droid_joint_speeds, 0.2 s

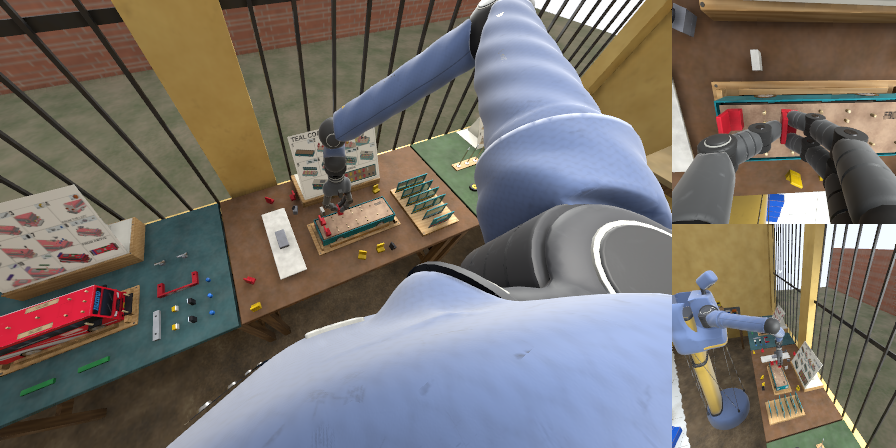R joints 98 45 -132 112 -57 -9 -108, 641 -320 140, 0 -5 -100, -14 -99 5, 2, tips 0 -13 176, 15 12 178, -15 11 178. Torso joints 911. Base. Head -27 57. Camera 119 -41 914, 49 -25 -84, -46 -89 0

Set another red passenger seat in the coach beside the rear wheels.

[-0.33, 0.09, 0.20, -0.11, -0.05, -0.18, -0.44, 1.00, 0.000, 0.000, 0.000, 0.000, 0.000, 0.000, 0.000, 0.000, 0.000, 0.075, 0.000, 0.000, 0.00, 0.00, 0.00]
